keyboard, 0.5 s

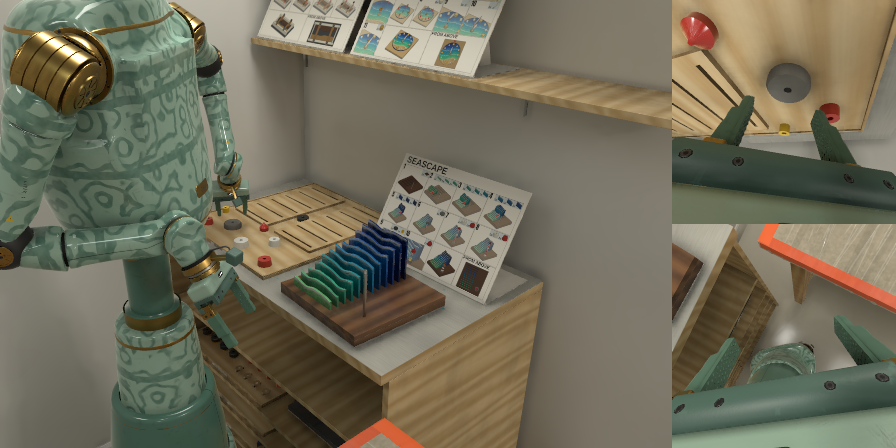R -183 673 1011, 49 87 -8, -16 0 -99, 110. L -319 762 1768, -7 89 45, -99 1 -17, 67. Base. Camera 1707, 0 41 91, 100 -1 0

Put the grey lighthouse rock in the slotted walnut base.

L> f32 w1
